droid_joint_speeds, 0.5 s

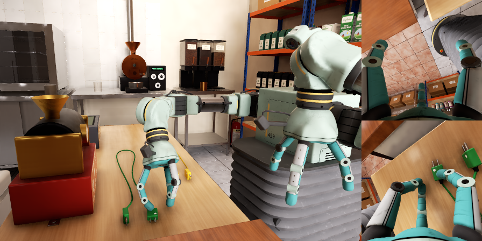R joints 92 10 -86 74 -97 77 -75, 553 118 880, -1 54 -84, 42 -77 -49, 23, tips 0 -7 146, 38 21 147, -7 5 146. L joints 106 64 -70 127 -121 146 -79, 332 307 986, 0 0 -100, 0 -100 0, 142, tips 0 82 147, 71 -41 147, -71 -41 147. Torso joints 223. Base. Camera 724 638 1209, -35 -91 -22, -93 36 1

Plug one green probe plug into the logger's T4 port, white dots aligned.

[0.03, -0.07, 0.00, -0.24, 0.06, 0.08, -0.20, 0.86, 0.000, 0.000, 0.000, -0.005, 0.004, 0.001, 0.000, 0.000, 0.000, 0.00, 0.00, 0.00, 0.00, 0.00, 0.00, 0.00, 0.00, 0.000, 0.000, 0.000, 0.000, 0.000, 0.000, 0.000, 0.000, 0.000, 0.000, 0.000, 0.000, 0.000]
